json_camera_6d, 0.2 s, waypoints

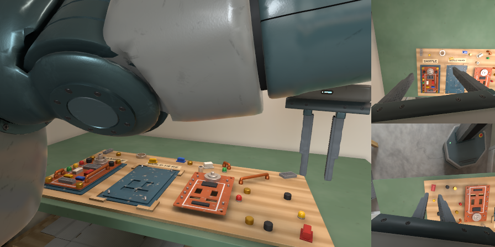R 251 91 469, -3 98 20, -88 -12 47, 30. L -240 -121 847, -3 98 20, 99 5 -13, 128. Base. Camera 328, 3 -98 -20
{"right": {"position": [0.251, 0.091, 0.469], "rotation": [-0.481, 0.159, -0.862, -0.877, -0.116, 0.467], "gripper": 0.030}, "left": {"position": [-0.240, -0.121, 0.847], "rotation": [0.135, -0.195, 0.972, 0.990, 0.053, -0.127], "gripper": 0.128}, "base": [0.000, 0.000, 0.000]}

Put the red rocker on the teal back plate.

{"right": {"position": [0.249, 0.155, 0.481], "rotation": [-0.481, 0.161, -0.862, -0.876, -0.121, 0.466], "gripper": 0.030}, "left": {"position": [-0.240, -0.121, 0.847], "rotation": [0.135, -0.195, 0.972, 0.990, 0.053, -0.127], "gripper": 0.128}, "base": [0.000, 0.000, 0.000]}
